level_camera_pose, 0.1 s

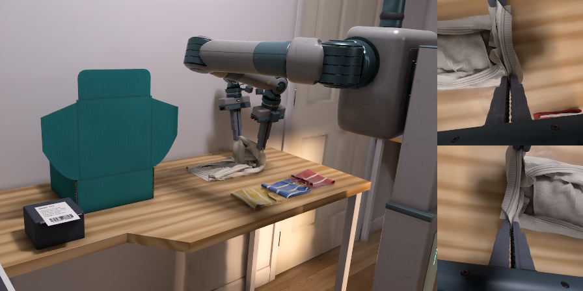R 103 439 1680, 14 98 -13, -80 4 -60, 4. L 190 439 1566, -9 98 19, 80 -4 59, 4. Base. Camera 547, 2 27 96, 100 -6 0
R526610670514598487420504440004 L548610641491598519580496559004 B500500500

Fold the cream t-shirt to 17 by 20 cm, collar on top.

R525609670514598487419504441000 L546610641491598519581496559000
